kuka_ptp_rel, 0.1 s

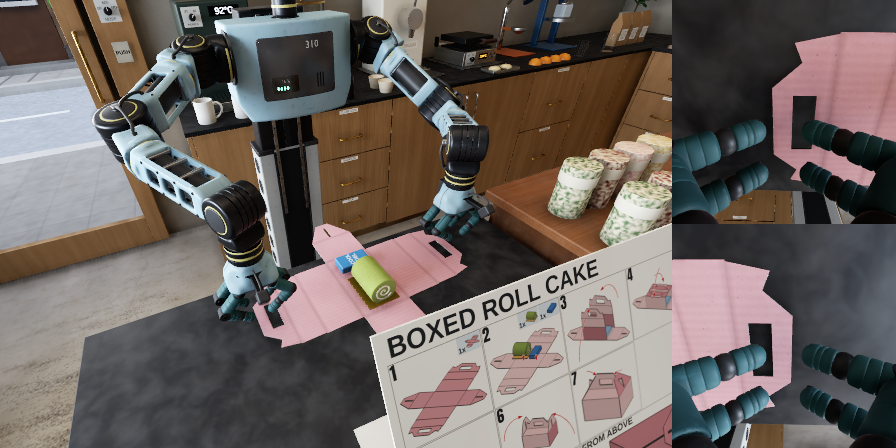R joints 73 41 -82 70 -101 82 -63, 565 -273 32, 0 0 -100, 3 -100 0, 23, tips 19 -19 109, 19 20 109, -19 20 109, -19 -19 109. L joints 53 23 -50 74 -130 100 -53, 551 167 32, 0 0 -100, 3 -100 0, 23, tips 19 19 110, 19 -20 109, -19 -20 109, -19 20 109. Torso joints 726. Base. Camera 1009 -309 522, -74 32 -59, 43 90 -4

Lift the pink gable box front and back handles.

R: PTP_REL {A1 0.04, A2 -0.17, A3 -0.01, A4 -0.02, A5 -0.02, A6 0.05, A7 0.15}
R: GRIP(22.8)
L: GRIP(22.2)
